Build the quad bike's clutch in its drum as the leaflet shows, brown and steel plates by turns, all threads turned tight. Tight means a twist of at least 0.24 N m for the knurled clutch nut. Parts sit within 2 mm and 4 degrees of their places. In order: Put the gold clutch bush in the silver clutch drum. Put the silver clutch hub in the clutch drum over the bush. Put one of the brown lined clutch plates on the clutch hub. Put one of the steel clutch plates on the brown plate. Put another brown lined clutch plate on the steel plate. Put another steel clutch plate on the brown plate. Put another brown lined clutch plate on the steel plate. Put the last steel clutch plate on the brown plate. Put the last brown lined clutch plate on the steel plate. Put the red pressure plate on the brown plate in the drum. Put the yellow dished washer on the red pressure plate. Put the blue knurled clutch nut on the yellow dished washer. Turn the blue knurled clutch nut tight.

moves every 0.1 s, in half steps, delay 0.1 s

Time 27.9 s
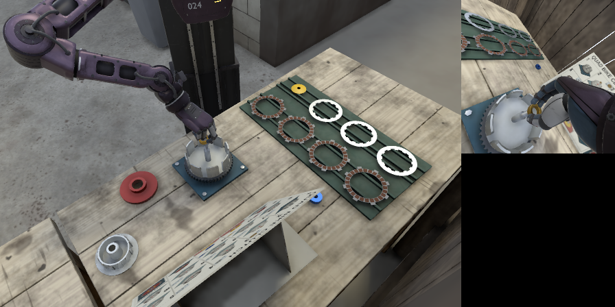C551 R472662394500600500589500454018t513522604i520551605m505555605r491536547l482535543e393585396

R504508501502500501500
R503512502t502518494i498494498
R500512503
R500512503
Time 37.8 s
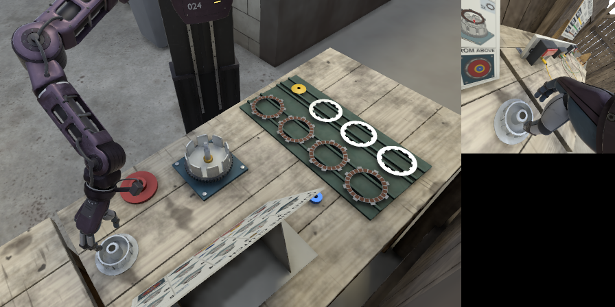C551 R415672328500600500443500418048t513509604i520569605m505570605r492534556l482533550e396591395

R496526502
R500510503500506500500
hold
hold
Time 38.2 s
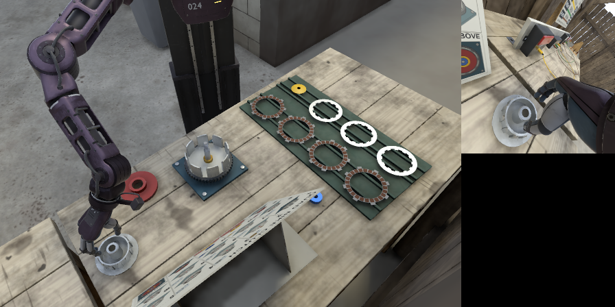C551 R413678328500600500434500425048t513509604i520569605m505570605r492534556l482533550e400596394

hold
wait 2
R502496501
hold
hold
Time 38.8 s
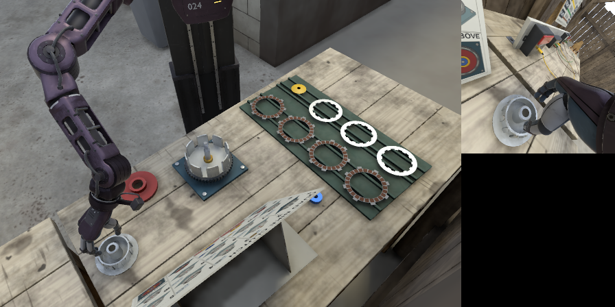C551 R414678328500600500433500425048t513509604i520569605m505570605r492534556l482533550e400596394

hold
R502518501
R502538501e522522496
R503550502e528528495
R502542501
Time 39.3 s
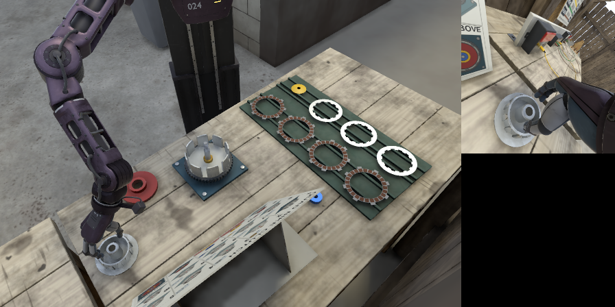C551 R413683327500600500433500425048t513509604i520569605m505570605r492534556l482533550e402598393

R500530503
R500516503
hold
hold
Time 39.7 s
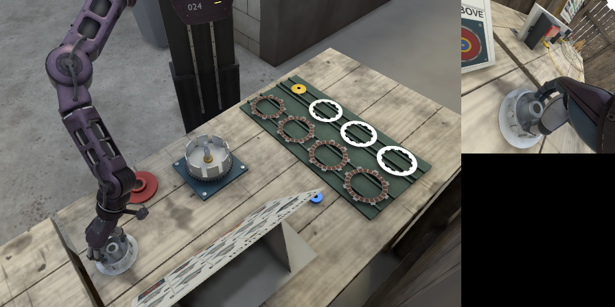C551 R413689327500600500433500425047t513509604i520569605m505570605r492534556l482533550e406602393

hold
Rt500506500i500495500m500495500
hold
Rt500506500i500495500
Rt500504500i500495500m500495500
